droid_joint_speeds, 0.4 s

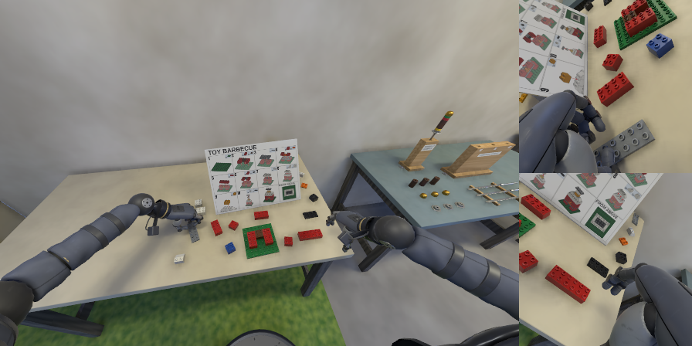R joints -18 68 -4 133 34 -60 45, 401 -320 123, 0 1 -100, 100 6 0, 82, tips 15 -2 124, 24 95 125, 6 95 125, -10 40 66, -22 39 59. L joints 48 45 -63 76 93 -54 -55, 558 217 35, 0 0 -100, -35 94 0, 12, tips 17 -28 106, 18 -66 108, 6 -44 74, -10 -40 66, -21 -39 59. Torso joints 700. Base. Head -8 41. Camera 133 -11 679, 74 -10 -66, -13 -99 0

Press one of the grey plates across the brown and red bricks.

[0.00, 0.00, 0.00, 0.00, 0.00, 0.00, 0.00, 0.14, 0.000, 0.000, 0.000, 0.000, 0.000, 0.000, 0.000, 0.000, 0.000, 0.000, 0.000, 0.000, 0.000, 0.000, 0.000, -0.06, -0.05, 0.01, -0.10, 0.00, 0.05, -0.10, 0.87, 0.000, 0.000, 0.000, 0.000, 0.000, 0.000, 0.000, 0.000, 0.000, 0.000, 0.000, 0.000, 0.000, 0.000, 0.000, 0.000, 0.000, 0.000, 0.000, 0.00, 0.00]
